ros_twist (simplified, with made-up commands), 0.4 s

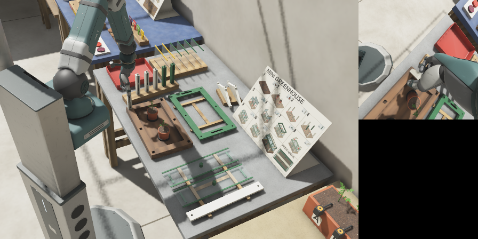R 423 108 132, -24 -55 -80, 32 73 -60, 20, tips 24 30 125, 22 64 95, 5 67 99. Base. Camera -506 -892 1233, 59 44 -68, 63 -77 5

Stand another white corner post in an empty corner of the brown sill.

twist: {linear: {x: 0.004, y: 0.005, z: 0.033}, angular: {x: 0.00, y: 0.00, z: 0.00}}
gripper: {position: 0.020}
thumb: {thumb_x: 0.000, thumb_y: 0.000, thumb_z: 0.000}
index: {index_x: 0.000, index_y: 0.000, index_z: 0.000}
middle: {middle_x: 0.000, middle_y: 0.000, middle_z: 0.000}
cmd_vel: {linear: {x: 0.000, y: 0.000}, angular: {z: 0.000}}
